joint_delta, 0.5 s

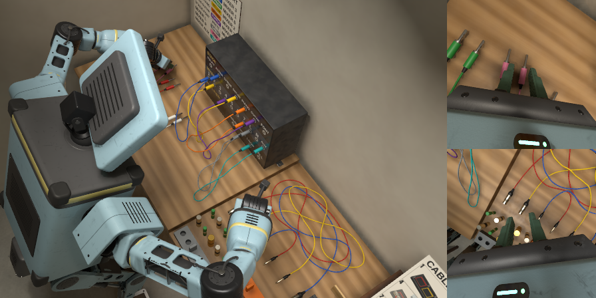R joints -23 119 31 118 101 -43 -2, 474 -306 176, 26 27 -93, 70 -71 -1, 30. L joints 103 64 -108 82 55 -39 60, 601 522 44, 55 20 -81, 32 -95 -1, 29. Torso joints 437. Base. Camera 10 -743 1519, 32 43 -84, 84 -53 5

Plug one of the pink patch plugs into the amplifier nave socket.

L433519531559264516698494 B500500500
